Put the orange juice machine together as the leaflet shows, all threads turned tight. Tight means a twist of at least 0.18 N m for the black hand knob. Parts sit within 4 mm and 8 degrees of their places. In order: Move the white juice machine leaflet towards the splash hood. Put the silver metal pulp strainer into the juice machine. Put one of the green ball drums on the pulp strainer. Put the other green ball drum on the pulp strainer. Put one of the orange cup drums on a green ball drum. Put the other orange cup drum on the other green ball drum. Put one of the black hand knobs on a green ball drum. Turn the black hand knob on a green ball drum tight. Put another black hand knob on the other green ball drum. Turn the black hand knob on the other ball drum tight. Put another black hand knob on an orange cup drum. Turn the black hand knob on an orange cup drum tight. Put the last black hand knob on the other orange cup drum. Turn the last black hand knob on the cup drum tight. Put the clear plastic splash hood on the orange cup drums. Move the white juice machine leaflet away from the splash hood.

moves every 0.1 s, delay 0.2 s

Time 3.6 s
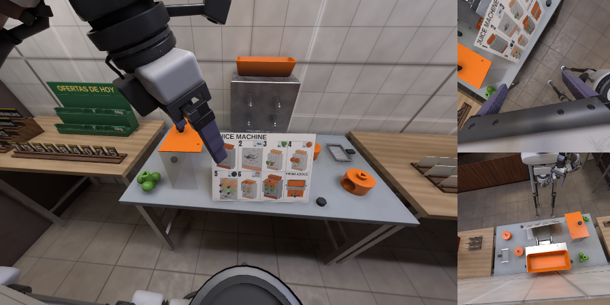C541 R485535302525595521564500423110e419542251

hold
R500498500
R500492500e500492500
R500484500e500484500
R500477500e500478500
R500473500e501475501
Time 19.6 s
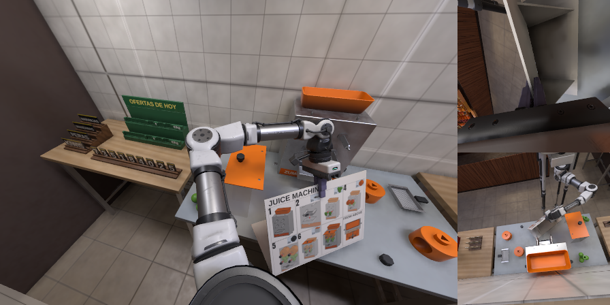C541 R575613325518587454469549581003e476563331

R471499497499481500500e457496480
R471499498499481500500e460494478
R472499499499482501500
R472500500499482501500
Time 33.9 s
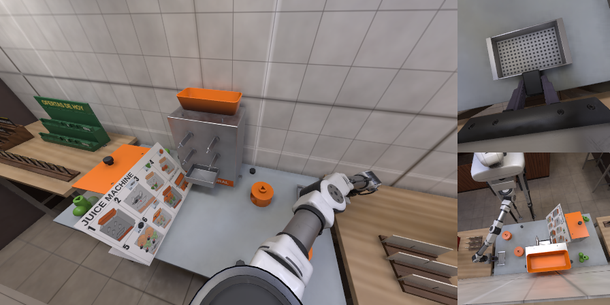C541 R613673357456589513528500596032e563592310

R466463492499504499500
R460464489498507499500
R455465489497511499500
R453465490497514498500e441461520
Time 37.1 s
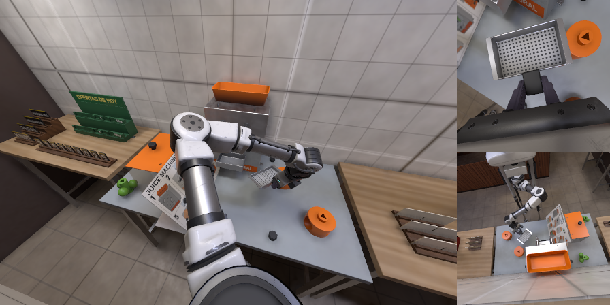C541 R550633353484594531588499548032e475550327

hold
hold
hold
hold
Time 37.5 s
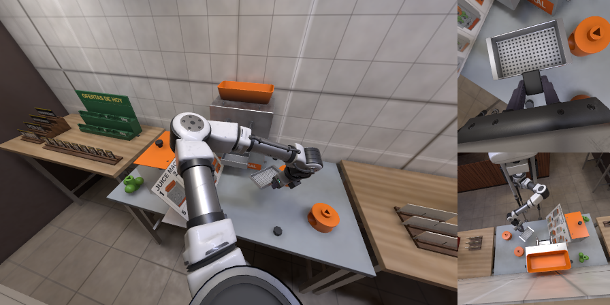C541 R550634353484594531588499548032e474550327

hold
hold
R490498498500504500500
R477496497500510500500e469505489
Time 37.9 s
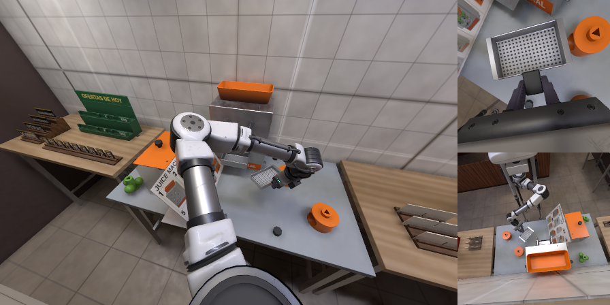C541 R550634353484594531588499548032e474550327

R462494498501516499500e448510479
R453494499502521499500
R448495502503523500500
R448497504504524501500
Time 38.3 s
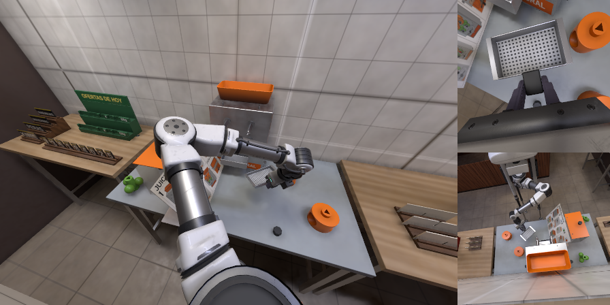C541 R542632352489594533593499537032e462552322

R449500507505524501500e446499448
R449502510505524501500e451501445
R449504512505522501500e458504446
R450507514505519501500e467506451
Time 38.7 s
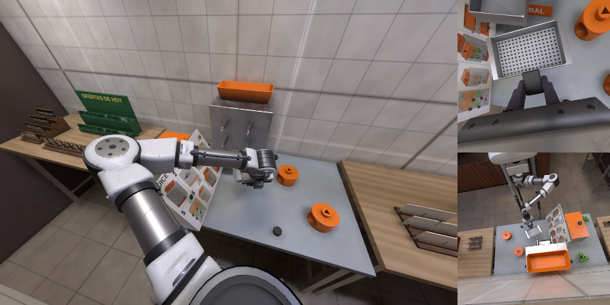C541 R521631354501592540600497503032e437552303

R454509520504512501500e477507464
R462509528502506500500e488509482
R482505539e502508509
R502502548e514507530
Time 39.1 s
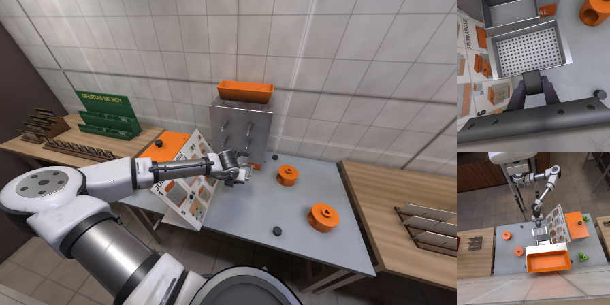C541 R498634361512589544597499476032e423556283

R514500552e521508540
R516499551e523510539
R514498542e520508531
R510499530e516505522
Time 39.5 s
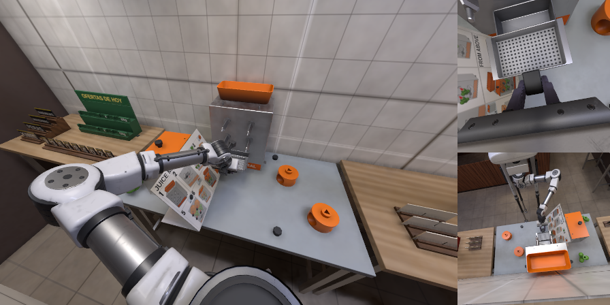C541 R498636381512589543597499475032e430559296

R506499516
R503499506
hold
R500499500501500500500
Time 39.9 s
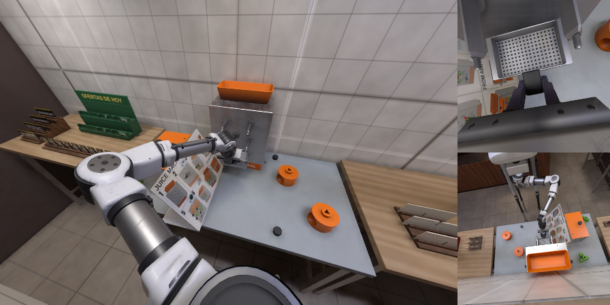C541 R502635391512589543597499475032e434560303

hold
hold
hold
hold
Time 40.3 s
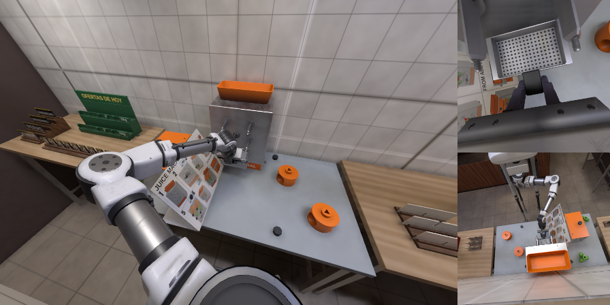C541 R502635392512589544597499475032e434560303

hold
R499499500
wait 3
R503503507
R505505512
R505507511
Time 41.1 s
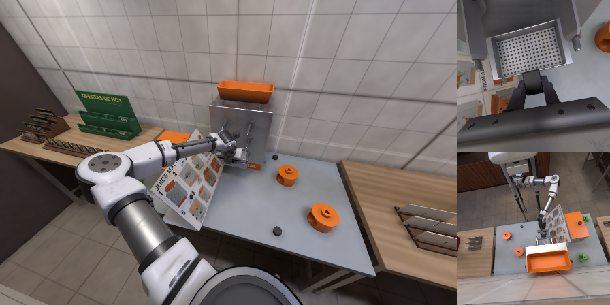C541 R501635392512589544597499475032e434561303

R503507506501500500500
R501508502
R500508501
R500509500
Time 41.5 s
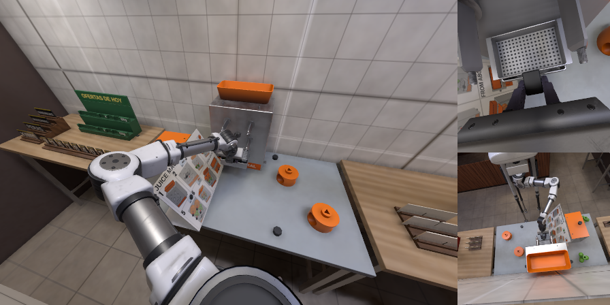C541 R503638395512589544597499475032e436563306

R500509500
R500510499
R501509500
R501506500
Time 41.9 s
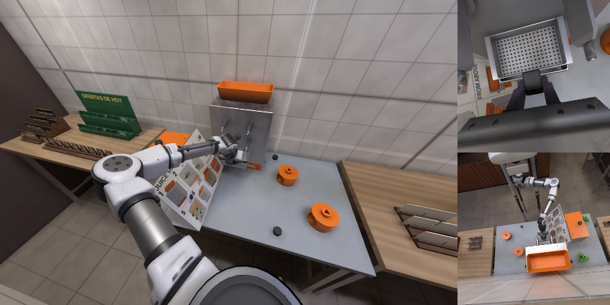C541 R503642396512588546597500475032e436566306

hold
hold
R499499498499502499500
R498498497
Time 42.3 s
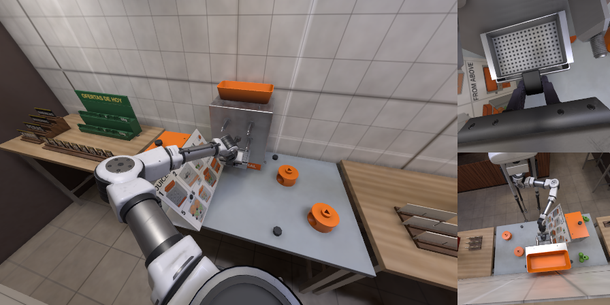C541 R503644396512588545597500475032e436567306

R498498497498502500500
R500499499496501501500
R500501501496501502500
R501502501496500501500e507497507
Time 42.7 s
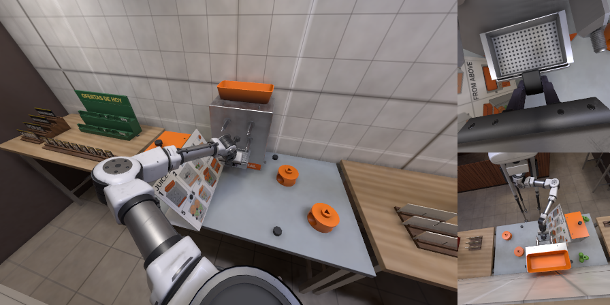C541 R503643395513590542596499473032e436566306

R500502500496500501500
R500501500496500501500
hold
hold
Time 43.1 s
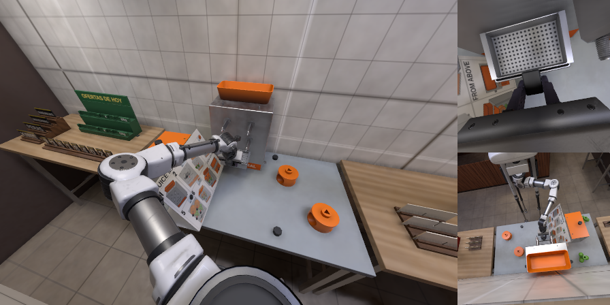C541 R503644395512592537596499472032e439566309

R500500500500500500500
hold
R500500500499500500521
hold
R500498500
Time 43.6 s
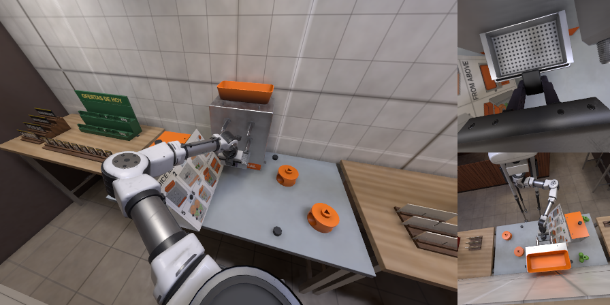C541 R503644395511593535596499473032e439565309

hold
hold
hold
hold
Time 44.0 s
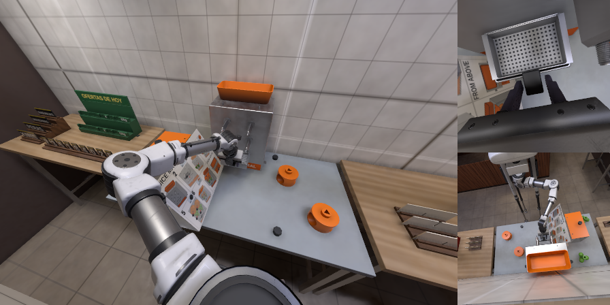C541 R503644395511593535596499473053e439565309

hold
R497498492
R495496483
R492492473e485488481
R490489467500500500518e483483476
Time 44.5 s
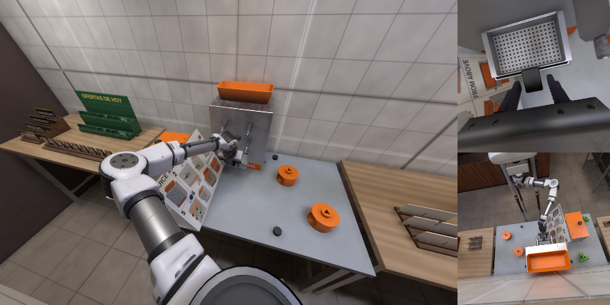C541 R502643393511593535596499473053e438565308

R483480467
R477471472
R471463480
R467458487499498499500e486479466
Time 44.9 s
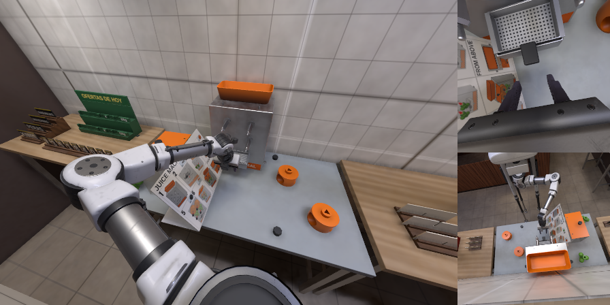C541 R495635379511593535596499473061e429557295

R463457491499493499500e488481467
R460458493499488499500e487494470
R457461494499483499500e488498472
R454465496500480498500e492492473
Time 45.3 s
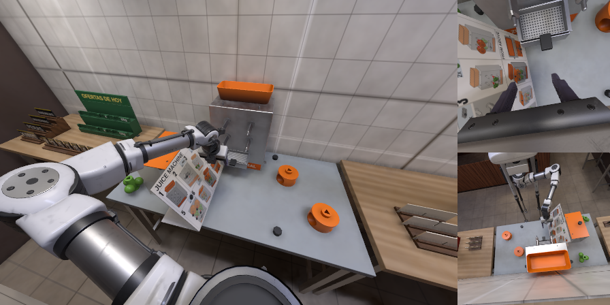C541 R483620375509593535598498479071e425551284

R451469497500478498500e493495476
R449474499500477498500e491504478
R456483500501481498500e494505485
R467491501501486498500e497500489
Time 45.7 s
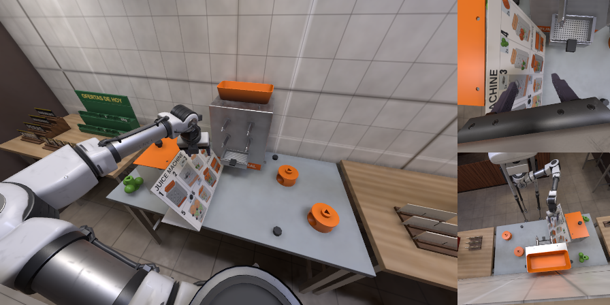C541 R461604373501593537599495512071e420550271

R482496501501492499500
R494498501500497500500
hold
hold
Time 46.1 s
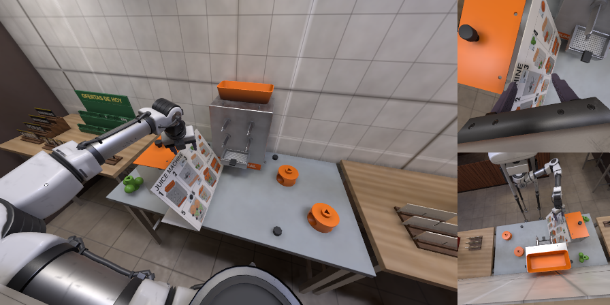C541 R452602373497593538597492525071e419550268

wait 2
B500501500
B500505500
B499511500
B498518500
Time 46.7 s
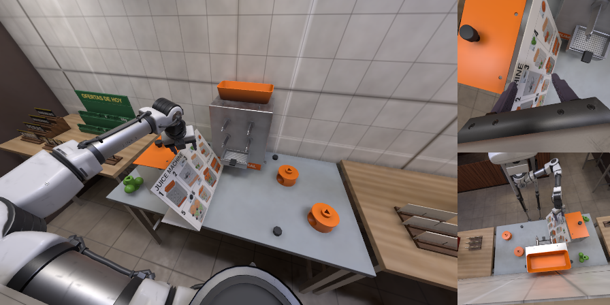C541 R452601373497593537597493525071e419550268

B497524500
B496530500
B495534500
B495538500
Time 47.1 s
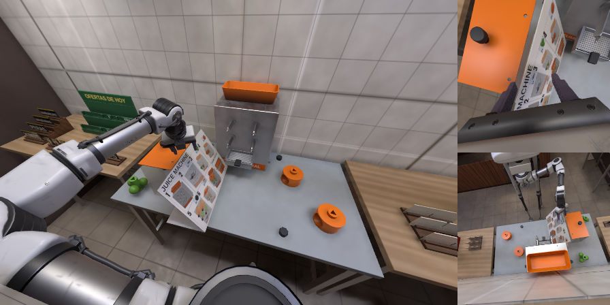C541 R452601373497593537597493525071e420550268

B495540500
B495542500
B494543500
B494544500
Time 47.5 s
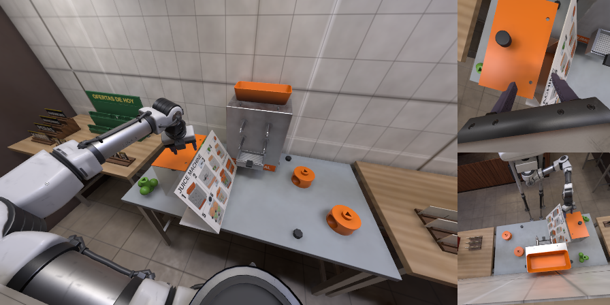C541 R452601373497593537597493525071e419550268

B494543500
B495541500
B495538500
R500500500 B496535500
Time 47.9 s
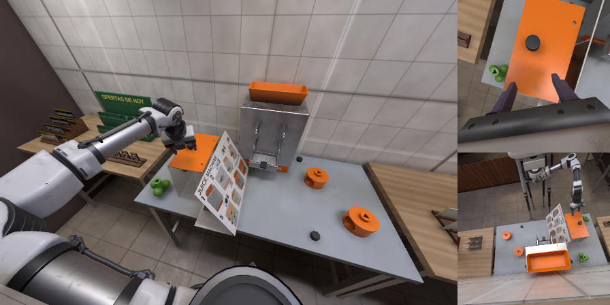C541 R452601373497593537597493525071e421550268

B496530500
B497525500
B497520500
B498514500
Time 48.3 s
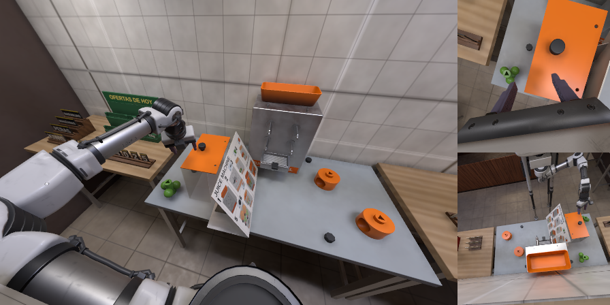C541 R452602373497593537597493525071e419550268

B499508500
hold
hold
hold
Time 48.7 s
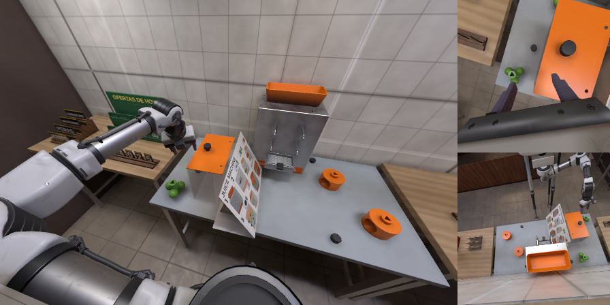C541 R452602373497593537597493525071e419550268

hold
hold
R488503498501495499500
R476508496501488498500
R462518495502481498500e495506486
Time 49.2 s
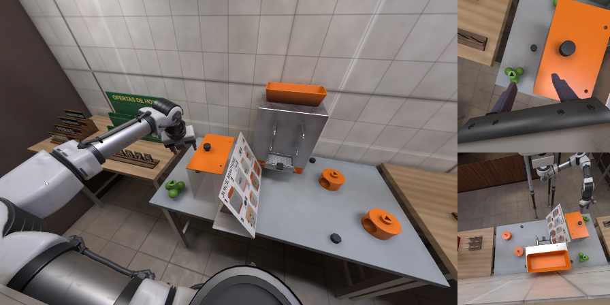C541 R452602373497593537597493525071e419550268

R456529497503476497500e494510486
R457540499504474496500e493516489
R465548501505474496500e494520496
R475553503505476497500
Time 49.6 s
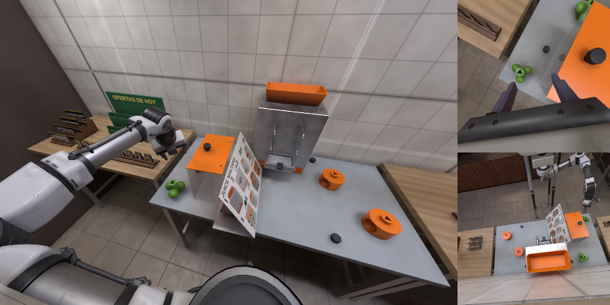C541 R436610372490592539585488551071e416554262

R483555504504480498500
R489557506503488499500
R493556507502495500500e499529512
R497547506
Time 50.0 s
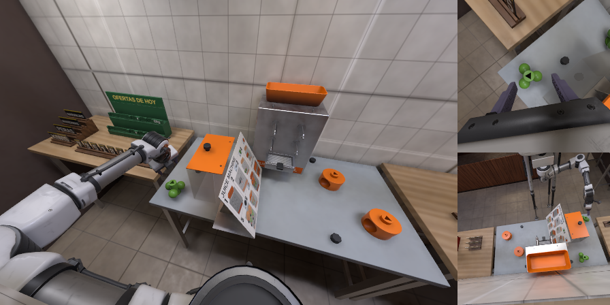C541 R427629373482590540566481572071e415563263

R499533504500500500500
R500518501
hold
R500500500
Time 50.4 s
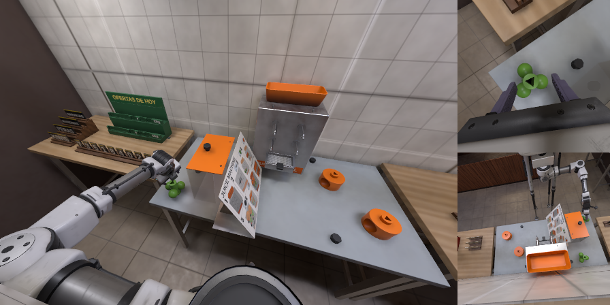C541 R425650375481590540563480575071e414574267

hold
hold
R499502500496499498500
R499504500492499496500
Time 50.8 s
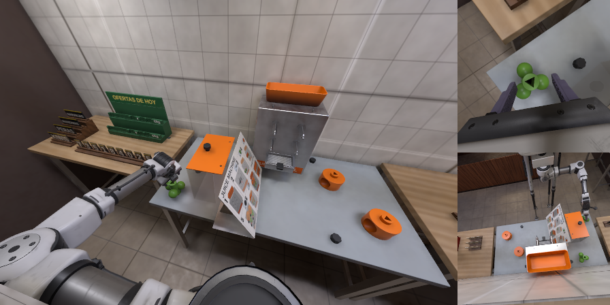C541 R425651375481590540563480575071e414574267

R499505500488500494500
R499506500485500493500
R499507500483500492500
R500508500483500492500
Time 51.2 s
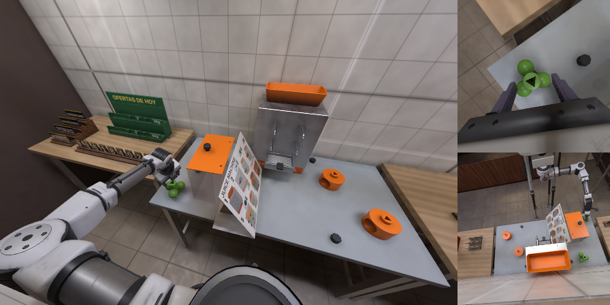C541 R424653375487596525561487578071e416574274

R499509499484500492500
R499512499486500493500
R500516499492500496500e508509518
R500518499497500499460e504506508
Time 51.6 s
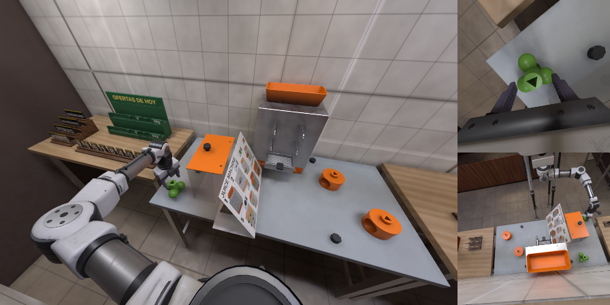C541 R424657375499600503560498580071e421578285

R499513500499500500460
R500507500500500500460
R500503500500500500467
hold
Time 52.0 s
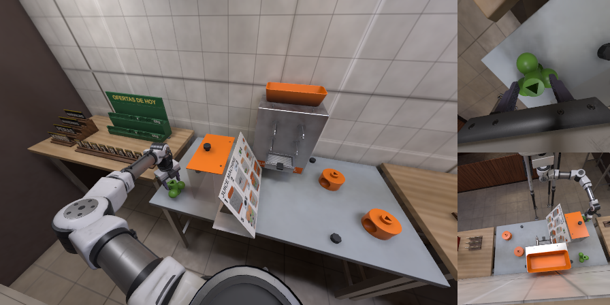C541 R424662375500600500560500580047e422580287

hold
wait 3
R500488500
R501474500
R502457501
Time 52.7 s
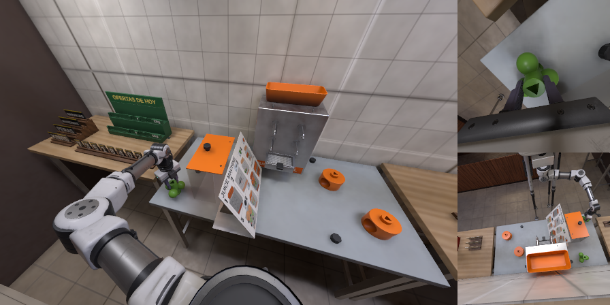C541 R424662374500600500560500580039e422580287

R503447501501500499500e498473494
R502441501502500499500e499467495
R503441501502500499500e500469494
R506441501502500499500e501473494
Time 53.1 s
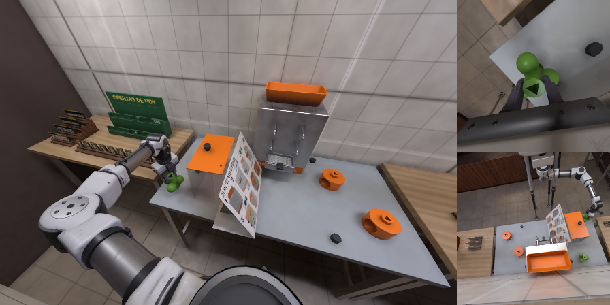C541 R425647375500600500560500580039e421573285

R508442501503501499500e502473495
R511443501504501499500e502474492
R515444500505501499500e502475491
R519445500505501498500e503476491
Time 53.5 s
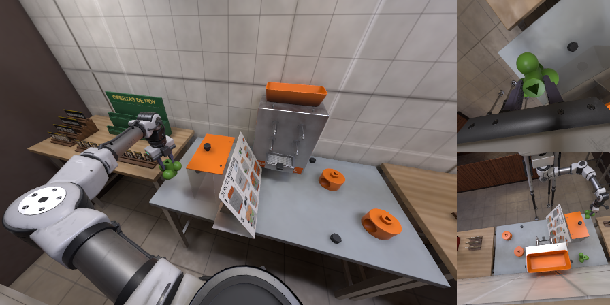C541 R427620375502600504561495579039e422558282

R523447499506502498500e503477491
R529450499507501498500e503478490
R536454498507501498500e501488491
R542460497508502498500e499497494
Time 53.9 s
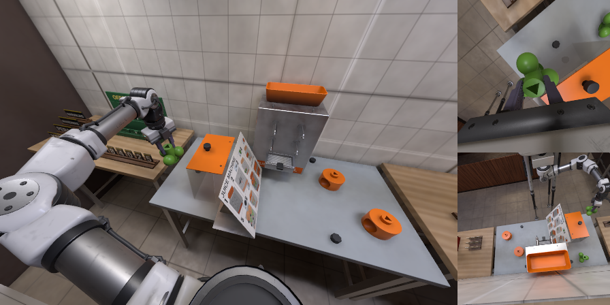C541 R435598375504599513562487577039e423548278

R547468496509502497500e499497494
R552476495509502497500e500494494
R555482494510502497500e501493495
R557490495510502498500e501495497
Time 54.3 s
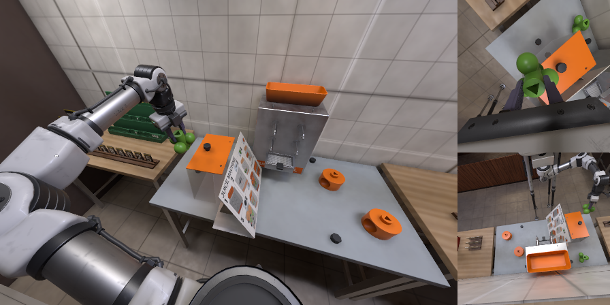C541 R451583374507597523563478574039e423547276

R558497495511502497500e501497499
R558502494511503497500e501499501
R558506494512503497500e499510508
R557509494512502497500e499518515
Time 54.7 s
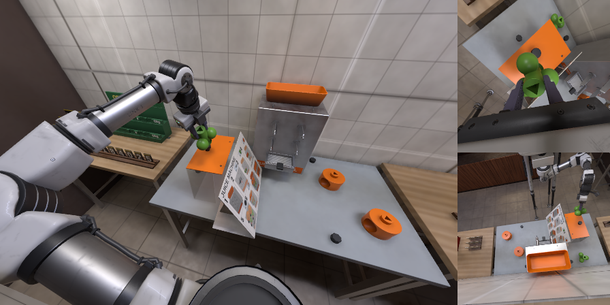C541 R477579372511591539564463568039e423544275

R557512495513502497500e501515517
R556514495513502497500e505505516
R555515494513503497500e509500518
R554517494514503498500e511500522
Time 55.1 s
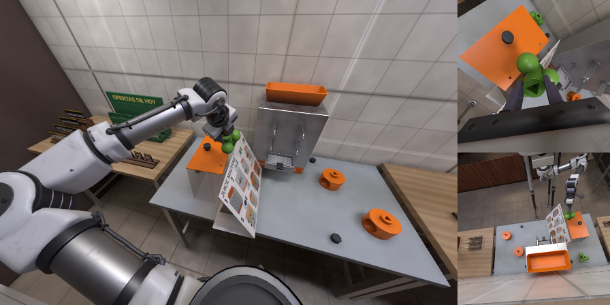C541 R501583370516583554565450558039e424549281

R554519495515502498500e515501528
R553520496515502498500
R553520495515502498500
R552520495516502498500
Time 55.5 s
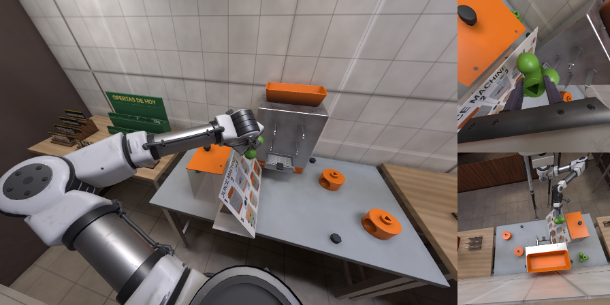C541 R520589368519571567565439546039e428549289

R553521495516502497500
R552521496517502497500
R552521496518502498500
R552520496518501498500
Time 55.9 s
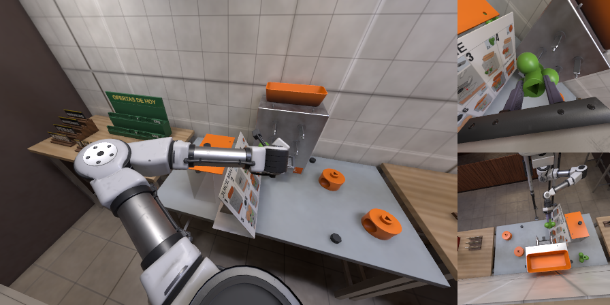C541 R545599366524552582563427527039e444558312

R552520495518501498500
R551521495518501498500e563528534
R551522495517501498500e566528527
R551522495517501498500e566527521
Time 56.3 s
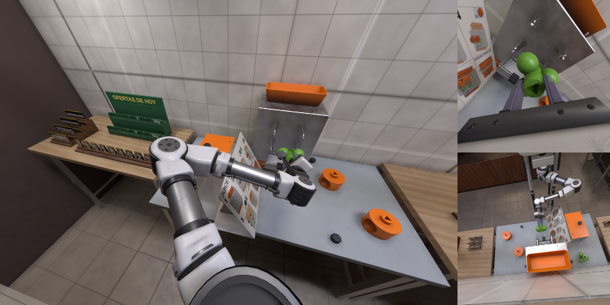C541 R567608364527529592562422507039e469570329

R549521494516501499500
R541517494513501499500
R529513496509500499500
R515506498505500499500
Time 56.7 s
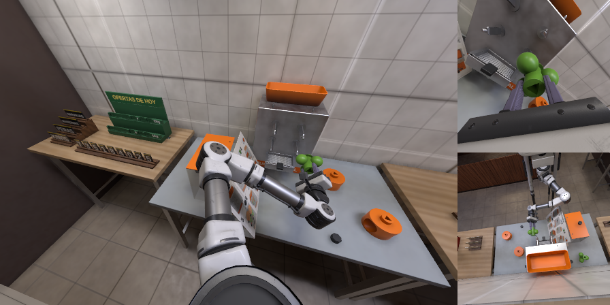C541 R585616362528508596560421490039e489578335

hold
R500499500
hold
hold
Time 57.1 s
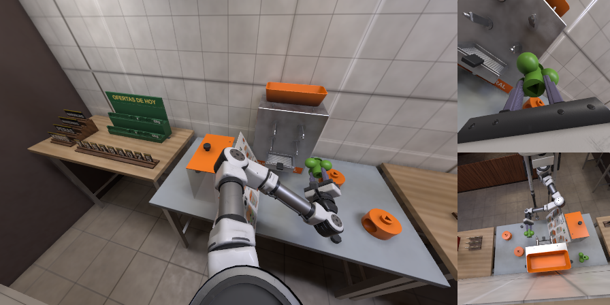C541 R593620361528500596559421483039e499584335

B500505500
R500499500501500500500 B501514500
B501525500
B501532500
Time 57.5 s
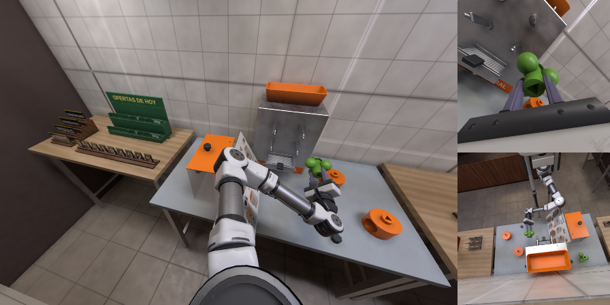C541 R593620361528500596559421483039e499584335

B501534500
B501532500
B501527500
B501518500
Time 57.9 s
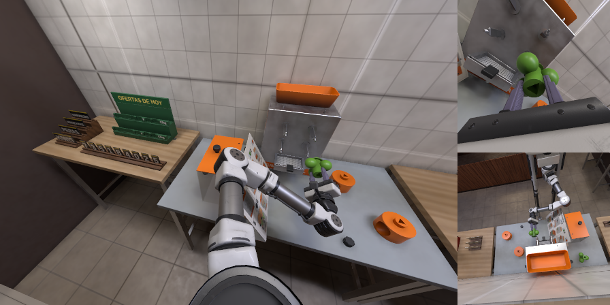C541 R593620361528500596559421482039e500584335

hold
hold
hold
hold
